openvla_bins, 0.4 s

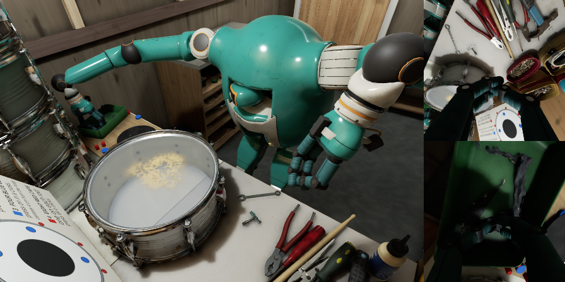R -518 -58 1068, 30 72 62, 95 -27 -14, 13, tips 0 -14 143, 12 16 146, -12 17 146. L 163 76 438, -33 77 55, 2 59 -81, 0, tips 0 -1 139, 12 7 141, -12 1 145. Base. Camera 1378, -7 -77 -64

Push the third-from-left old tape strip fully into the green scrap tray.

130 130 125 128 131 128 82 128 116 129 128 139 128 128 139 129 128 128 128 128 128 128 0 128 128 128 128 128 128 128 128 128 128 128 128
